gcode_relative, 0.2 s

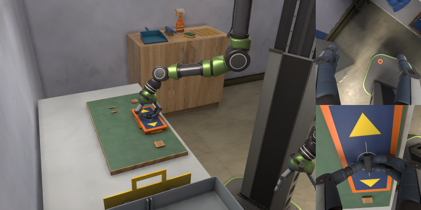R 322 -492 807, -1 1 -100, -92 39 1, 20, tips 0 -19 128, 12 19 130, -12 18 131. L 209 214 734, 40 27 -88, 24 -95 -19, 126, tips 0 75 145, 12 -74 147, -12 -74 147. Camera 1112 374 1555, -61 -62 -50, -71 70 0

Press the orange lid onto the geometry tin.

T1 G91 G1 X0.0 Y0.0 Z0.0 A0.0 B0.0 C0.0 S27.4
T1 M100 (thumb) 0.0 -2.8 1.4
